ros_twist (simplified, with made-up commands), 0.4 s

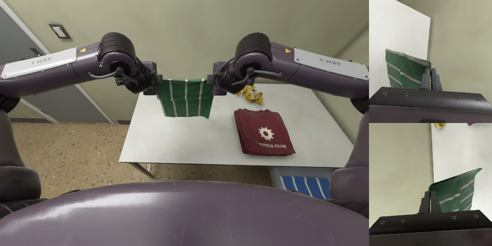R 578 -129 1213, 79 1 -61, -61 -1 -79, 3. L 579 127 1212, 79 -1 -62, 62 0 79, 3. Base. Head 0 57. Camera 126 0 1566, 54 0 -84, 0 -100 0

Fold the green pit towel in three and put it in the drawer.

right_twist: {linear: {x: 0.000, y: 0.000, z: 0.000}, angular: {x: 0.00, y: 0.00, z: 0.00}}
right_gripper: {position: 0.005}
left_twist: {linear: {x: 0.000, y: 0.000, z: 0.000}, angular: {x: 0.00, y: 0.00, z: 0.00}}
left_gripper: {position: 0.006}
cmd_vel: {linear: {x: 0.000, y: 0.000}, angular: {z: 0.000}}
head: {pan: 0.00, tilt: 0.00}
